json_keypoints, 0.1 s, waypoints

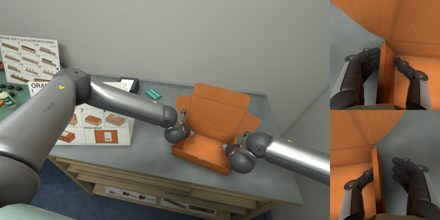R 559 -202 32, 64 -18 -75, -24 -97 2, 35, tips 0 -28 146, 23 26 147, 0 25 147, -23 25 146. L 614 43 32, 64 -9 -76, -16 -99 -2, 35, tips 0 31 145, 23 -20 147, 0 -22 146, -23 -21 147. Base. Camera 133 18 685, 66 16 -73, 24 -97 0
{"right": {"points": [483.1, -180.6, 122.3, 566.2, -175.0, 31.5, 552.8, -228.6, 32.8], "thumb": [0.0, -27.7, 145.6], "index": [23.0, 25.9, 146.5], "middle": [0.0, 25.3, 146.6], "ring": [-23.0, 25.5, 146.3]}, "left": {"points": [537.1, 53.6, 123.5, 609.8, 15.5, 31.8, 618.7, 69.9, 32.8], "thumb": [0.0, 31.2, 144.9], "index": [23.0, -20.4, 146.9], "middle": [0.0, -21.6, 146.5], "ring": [-23.0, -21.3, 146.8]}, "base": [0.0, 0.0, 0.000]}

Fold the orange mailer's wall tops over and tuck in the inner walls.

{"right": {"points": [483.5, -181.0, 121.7, 566.5, -175.5, 31.0, 553.2, -228.8, 32.2], "thumb": [0.0, -26.7, 144.6], "index": [23.0, 25.4, 146.9], "middle": [0.0, 25.7, 146.7], "ring": [-23.0, 24.9, 146.6]}, "left": {"points": [536.7, 53.4, 122.0, 610.8, 18.4, 31.0, 618.6, 66.6, 31.9], "thumb": [0.0, 30.6, 145.2], "index": [23.0, -12.6, 146.9], "middle": [0.0, -15.1, 146.5], "ring": [-23.0, -14.7, 146.8]}, "base": [-0.1, 0.1, 0.000]}
